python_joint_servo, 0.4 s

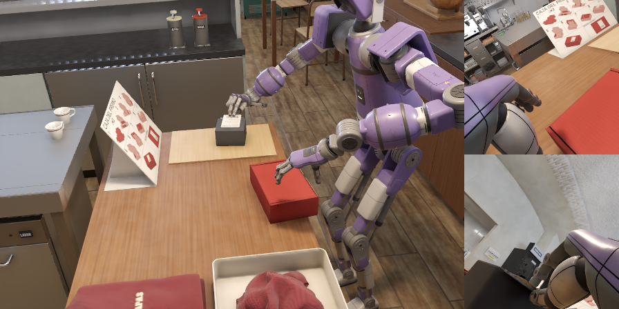R joints 23 59 -35 60 13 74 43, 431 -356 907, 63 65 -42, 29 30 91, 1, tips 15 38 125, 24 54 126, 6 54 126, -10 40 66. L joints 76 91 -76 118 90 -28 2, 422 302 992, 6 -21 -98, -91 40 -14, 96, tips 15 12 123, 21 -106 124, 4 -106 125, -13 -107 122. Torso joints 486. Base. Camera 902 1335 1764, -22 -83 -52, -95 29 -6
right.servo_j([0.404, 1.024, -0.614, 1.048, 0.221, 1.299, 0.757])
right.gripper.move(0.001)
right.move_thumb(0.015, 0.038, 0.125)
right.move_index(0.024, 0.054, 0.126)
right.move_middle(0.006, 0.054, 0.126)
right.move_ring(-0.010, 0.040, 0.066)
left.servo_j([1.326, 1.584, -1.320, 2.063, 1.577, -0.493, 0.029])
left.gripper.move(0.096)
left.move_thumb(0.015, 0.012, 0.123)
left.move_index(0.021, -0.106, 0.124)
left.move_middle(0.004, -0.106, 0.125)
left.move_ring(-0.013, -0.107, 0.122)
torso.move(0.486)
base.move(0.000, 0.000, 0.000)

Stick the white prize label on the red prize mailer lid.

right.servo_j([0.405, 1.023, -0.614, 1.046, 0.220, 1.300, 0.758])
right.gripper.move(0.000)
right.move_thumb(0.018, 0.063, 0.113)
right.move_index(0.021, 0.041, 0.120)
right.move_middle(0.005, 0.041, 0.118)
right.move_ring(-0.010, 0.040, 0.063)
left.servo_j([1.326, 1.584, -1.320, 2.064, 1.575, -0.494, 0.031])
left.move_middle(0.004, -0.107, 0.125)
